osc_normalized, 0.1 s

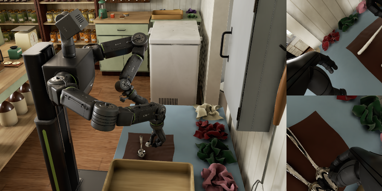R 476 -167 821, -57 -6 -82, 82 9 -57, 0, tips 15 37 102, 19 47 105, 6 45 104, -9 36 47, -19 35 43. L 404 66 847, 9 0 -100, -100 0 -9, 45, tips 13 -10 104, 20 -68 105, 5 -68 105, -8 -34 56, -18 -33 50. Base. Camera 596 -1253 1675, -13 87 -47, 99 13 -3

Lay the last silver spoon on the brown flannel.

[-0.033, -0.019, -0.011, -0.001, 0.011, -0.003, 1.00, 0.000, 0.000, 0.000, 0.000, 0.000, 0.000, 0.000, 0.000, 0.000, 0.000, 0.000, 0.000, 0.000, 0.000, 0.000, 0.000, 0.000, 0.000, 0.000, 0.000, 0.000, -0.11, 0.000, 0.000, 0.000, 0.000, 0.000, 0.000, 0.000, 0.000, 0.000, 0.000, 0.000, 0.000, 0.000, 0.000, 0.000, 0.000, 0.000, 0.000]
